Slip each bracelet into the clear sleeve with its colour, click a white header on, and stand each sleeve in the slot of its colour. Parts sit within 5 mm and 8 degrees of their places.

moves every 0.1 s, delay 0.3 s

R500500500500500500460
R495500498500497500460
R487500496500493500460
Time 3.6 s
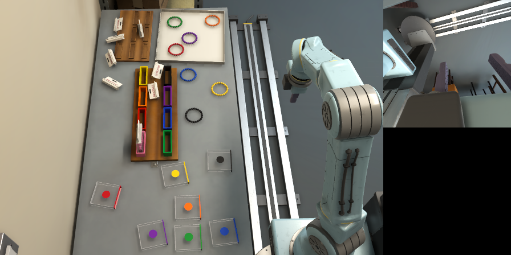C558 R578764438500600500498500600072e579674366

R475504492500488500460
R463511488500482500500
R459516487500480500500
R462516488500481500500
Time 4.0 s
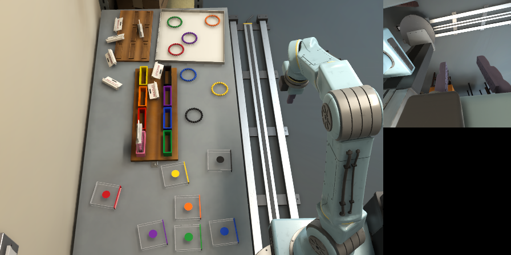C558 R572764436500600500488500599038e578674365

R470513490500485500500
R479509493500489500500
R488505497500494501500
R496502499
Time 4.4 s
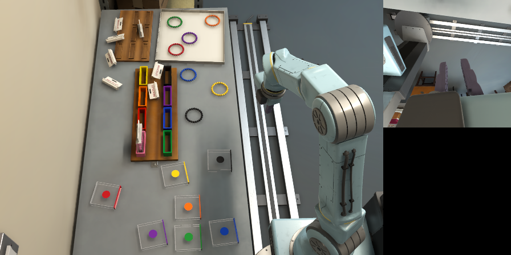C558 R556771431501600500461500592025e573674365

R500500499500500500500
R500500500
hold
B500498500
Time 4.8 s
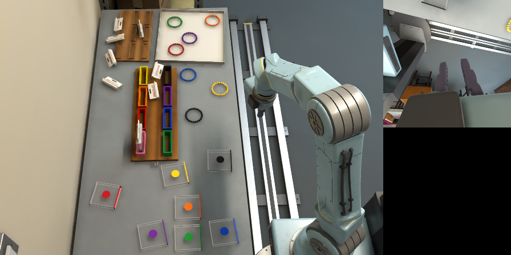C558 R553772430500600500456500590025e572675365

B500492500
B500484500
B500475500
B500467500
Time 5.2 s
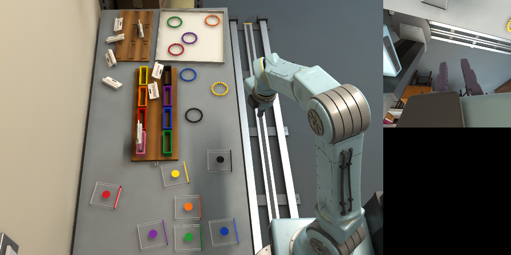C558 R553772431500600500456500590025e572675367

B500460500
B500454500
B500449500
B500444500
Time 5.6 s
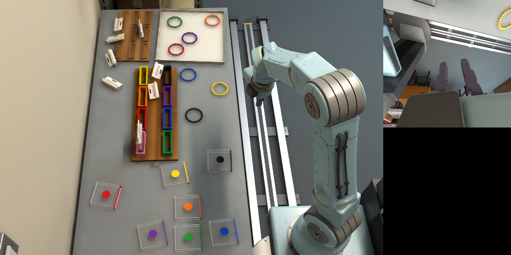C558 R553772445500600500457500590025e572675380

B500439500
B500435500
B500433501
B500433501
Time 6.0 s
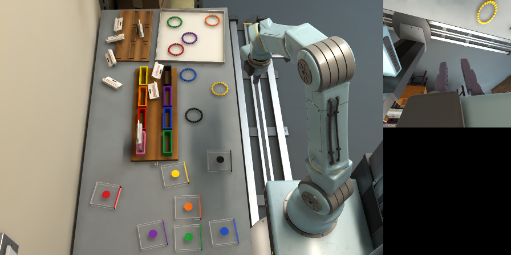C558 R552772469500600500457500590025e571675404

B500432500
B500432500
B501434500
B500437500
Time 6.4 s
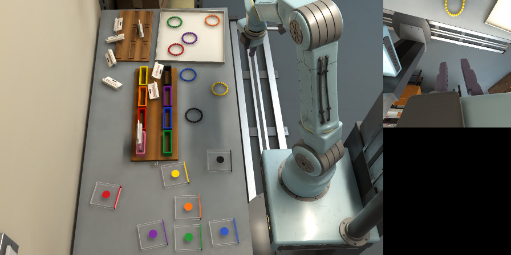C558 R551772498500600500456500590025e571675434

B499440500
B500444500
B501449500
B500455500
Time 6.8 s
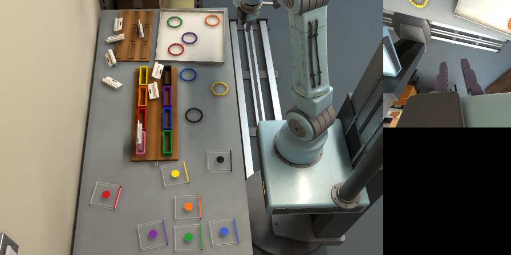C558 R551772526500600500456500590025e570675462

B500462500
B500469500
B500477500
B500485500
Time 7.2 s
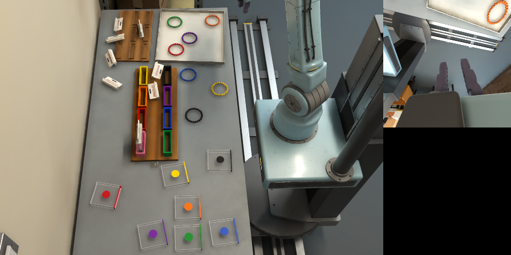C558 R550772547500600500456500590025e569675482

B500493500
hold
hold
hold
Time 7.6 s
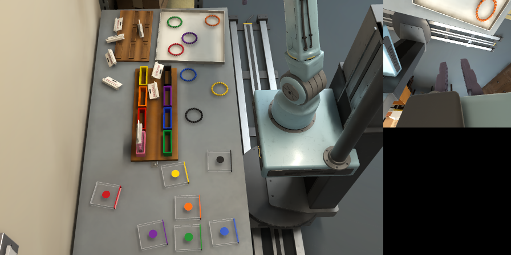C558 R550772554500600500456500590025e569675489

hold
hold
R493505500500496500500
R483511500500491500500
R469520495500485500500
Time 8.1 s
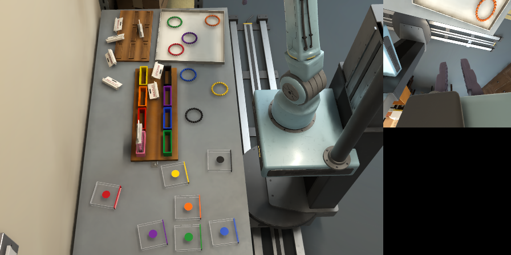C558 R550772554500600500456500590025e569675489

R460527489500480500500
R455531485500477500500
R454532485500477500500
R454532485500477501500
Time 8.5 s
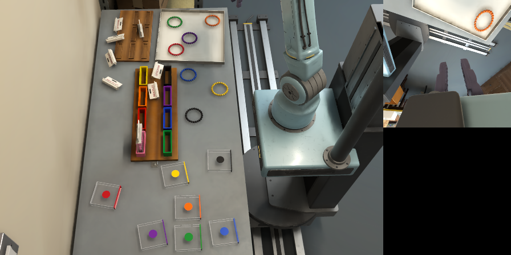C558 R540778552500600500442500581025e562678493

R454533486500477501500
R455533486501478500500
R456534486501479500500
R459534486500480501500
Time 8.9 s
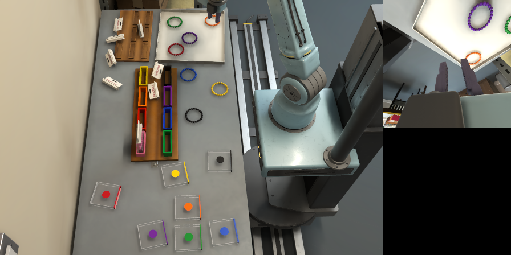C558 R520792546500600499417500556025e550685499

R466532489500482501500
R477525493500488500500
R486517496500493500500
R495509499
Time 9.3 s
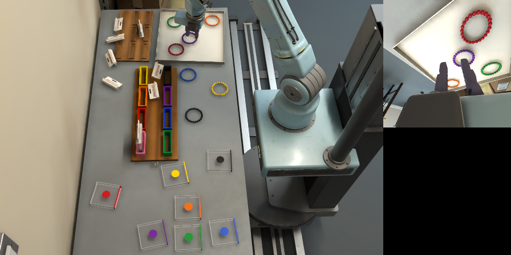C558 R502807540500600500404500528025e537695504

hold
hold
hold
R498506500500502500500
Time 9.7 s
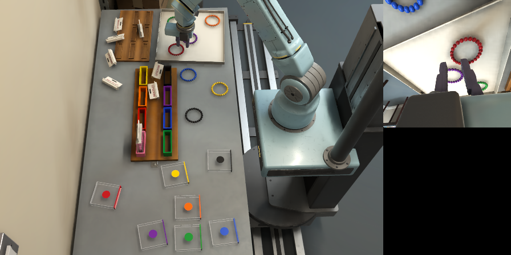C558 R496814539500600500402500519025e534698505

R496513499500503500500
R496516499500502500500
R498514500
R500508500
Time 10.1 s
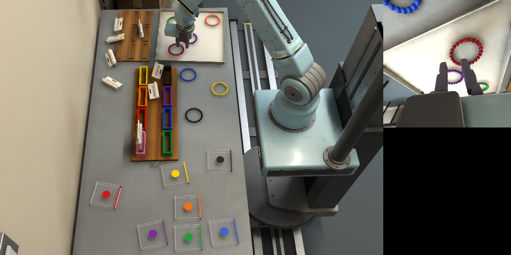C558 R495816539500600500402500521025e532700506

hold
hold
R500499500500500500475
hold
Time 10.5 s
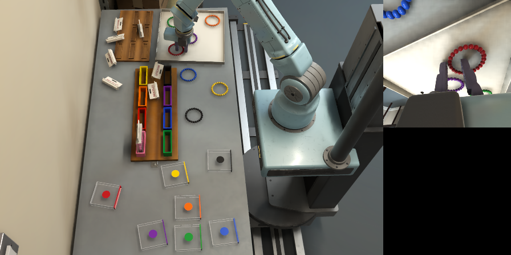C558 R495820539500600500402500522025e530702507

hold
hold
hold
hold
hold
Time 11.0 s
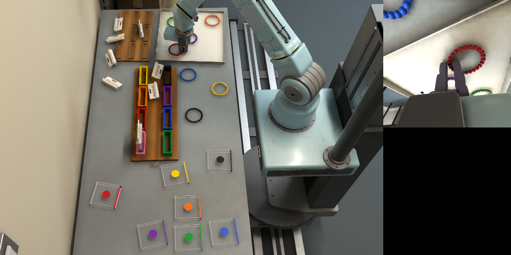C558 R495820539500600500402500522008e530702507

hold
R499490499
R498478496
R497468483e508479477
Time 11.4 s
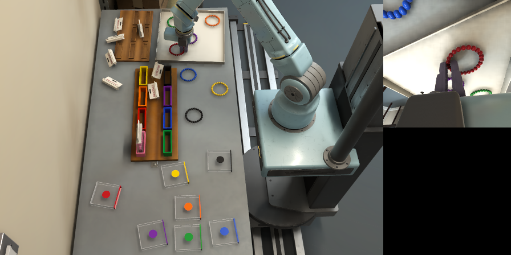C558 R495820539500600500402500522007e530702507

R494465470
R491467459
R491472453500500500500
R490477450
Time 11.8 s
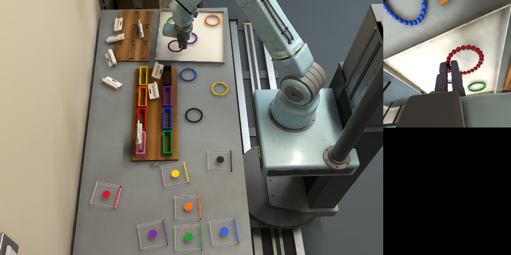C558 R493808532500600500402500522007e534694498

R490479449
R490482448
R489483448
R489485447
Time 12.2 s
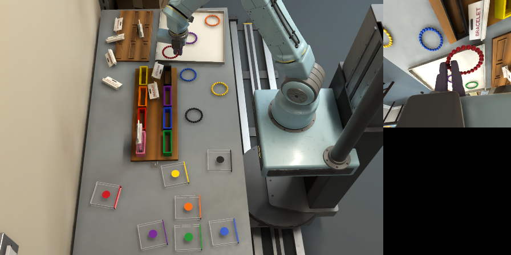C558 R489797511500600500402500522007e538686483

R489487447
R489488446500499500500
R489489446
R489491446
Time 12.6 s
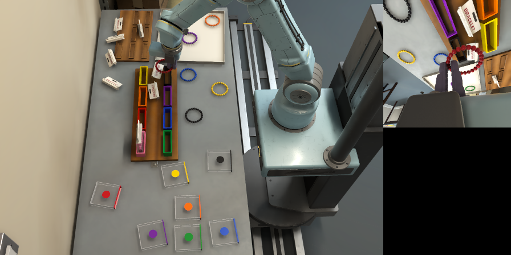C558 R484790488500600500402500522007e540682471

R489492446e499500474
R489493446e498502474
R489495446e496504476
R489497445499499500500
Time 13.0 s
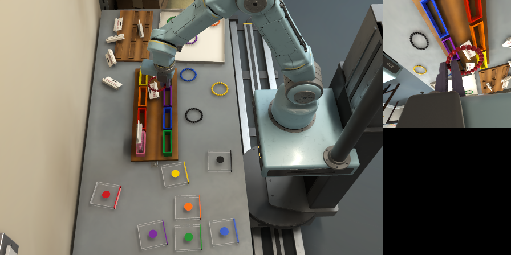C558 R479786464500600501402500521007e540681460

R489498445
R489500445
R489502445
R489504445
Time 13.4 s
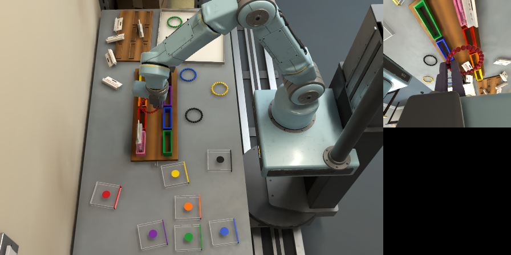C558 R474784440500600500402500520007e538683450

R489506445
R489510446500499500500
R489514447
R489519449
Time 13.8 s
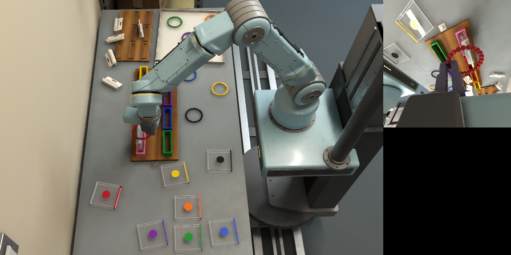C558 R468786416500600500402500520007e532689439

R490524451
R491531455
R492537461e485532469
R494541472
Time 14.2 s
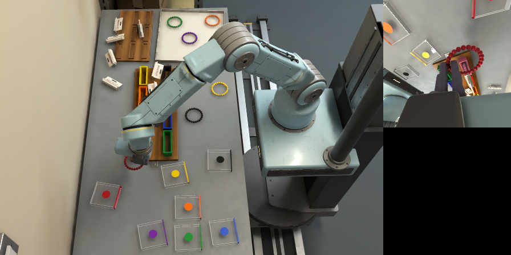C558 R463794394500600500402500519007e525699426

R496541482
R498533492
R500522497
R500510499
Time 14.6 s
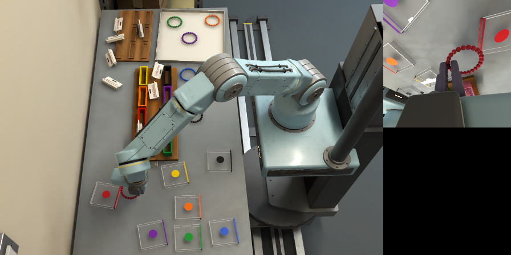C558 R461811381500600500402500519007e518713415

hold
hold
R500500501
R499501501
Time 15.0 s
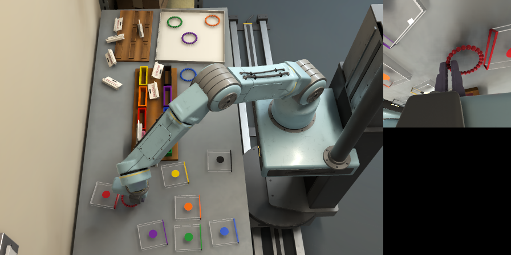C558 R461817380500600500402500519007e517716413

R496507500
R491512500500499500500
R487510501
R484503503
R483500503
R482500503
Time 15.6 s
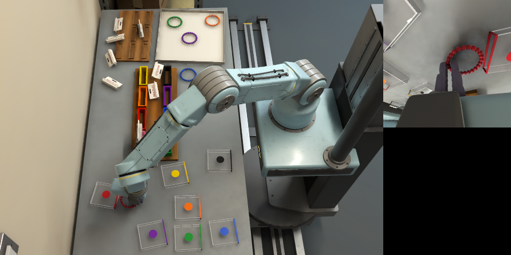C558 R458820380500600500402500519007e514721413

R484501503
R488501502500500500510
R494501501500500500506
R497500500
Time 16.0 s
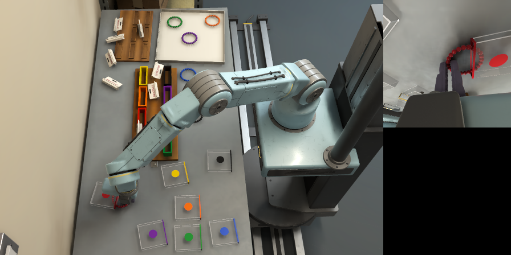C558 R450820382500600500402500519007e510725415

hold
hold
hold
R501499500501500507500
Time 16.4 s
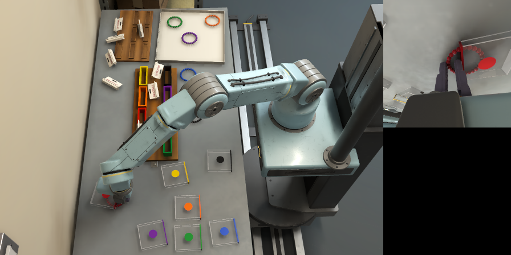C558 R448821382500600500402500519013e509727415

R502498500503500513500
R503496500504501519500
R502496500504501522500
R503495500503500519500
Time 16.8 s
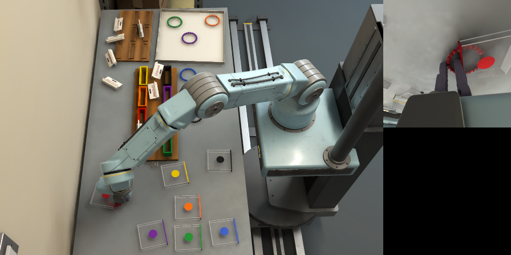C558 R448820382493600501402493519013e513723413

R502496500502500513533
R500498500501500507500
hold
hold
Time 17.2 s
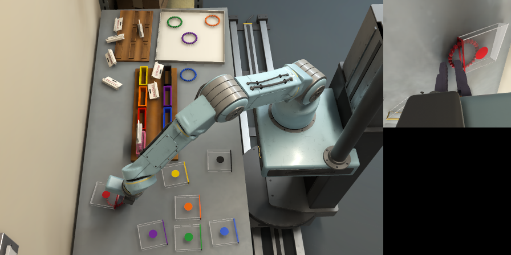C558 R449819382466594507408466518014e524717403

hold
hold
R500501500
R498504501
